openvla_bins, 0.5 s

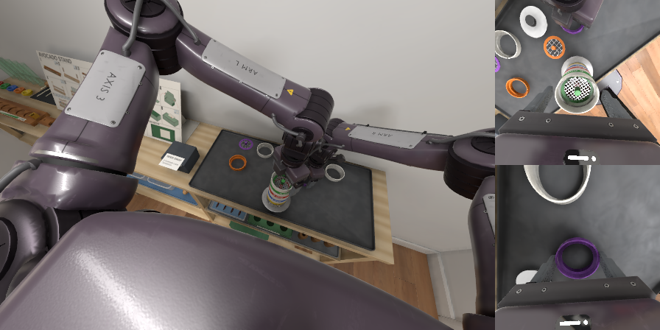R 259 52 731, 0 53 85, 8 84 -53, 80. L 121 48 549, 0 54 84, 42 77 -49, 95. Base. Camera 672, 0 -53 -85

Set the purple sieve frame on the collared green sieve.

127 121 116 128 128 128 167 122 106 118 128 126 125 220 128 128 128
